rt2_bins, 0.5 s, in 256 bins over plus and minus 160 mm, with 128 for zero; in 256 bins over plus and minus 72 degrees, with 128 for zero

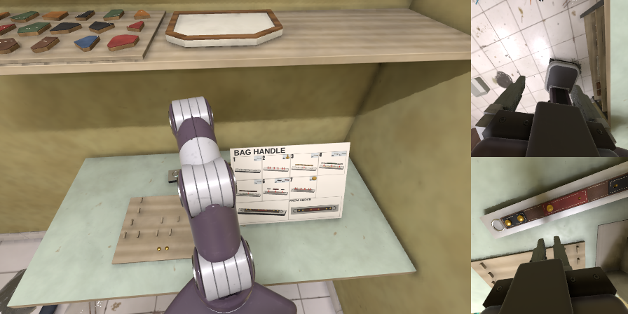R 366 -523 77, 1 0 -100, -88 -48 -1, 19. L 381 218 182, 0 0 -100, 0 -100 0, 94. Base. Head -64 47. Camera -23 -73 788, 30 -62 -73, -90 -44 0

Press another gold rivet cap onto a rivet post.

0 81 206 128 128 128 102 196 128 128 128 128 128 128 0 128 128 128 128 128
